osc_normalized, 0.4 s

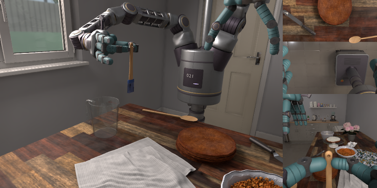R 907 13 1196, 3 100 -9, 100 -3 1, 9, tips 0 -22 209, 37 124 232, 0 15 211, -37 125 232. L 686 374 1219, 0 0 -100, 0 -100 0, 202, tips 0 120 232, 37 -117 234, 0 -117 234, -37 -117 234. Camera 1532 522 1251, -77 -56 -29, -59 81 1

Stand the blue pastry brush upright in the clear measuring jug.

[0.336, -0.350, 0.064, 0.204, -0.006, -0.413, 1.00, 0.000, 0.000, 0.000, 0.000, 0.000, 0.000, 0.000, 0.000, 0.000, 0.000, 0.000, 0.000, 0.001, -0.002, 0.000, 0.000, 0.000, 0.000, -1.00, 0.000, 0.000, 0.000, 0.000, 0.000, 0.000, 0.000, 0.000, 0.000, 0.000, 0.000, 0.000]
